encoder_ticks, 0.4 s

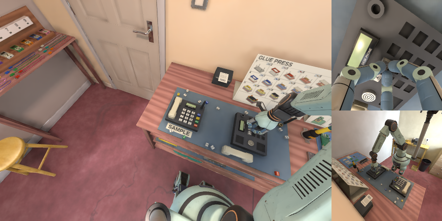R joints 16 32 108 4 33 71, 445 -128 867, 0 1 -100, 0 -100 -1, 6, tips 0 -10 147, 10 6 147, -9 6 147. Torso joints 276. Base. Camera 34 235 1508, 44 19 -88, 38 -92 0
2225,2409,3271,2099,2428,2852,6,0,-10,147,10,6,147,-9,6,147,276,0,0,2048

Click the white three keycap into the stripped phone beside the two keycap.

2158,2389,3254,2080,2462,2934,34,0,-25,147,22,12,147,-22,12,146,276,0,0,2048
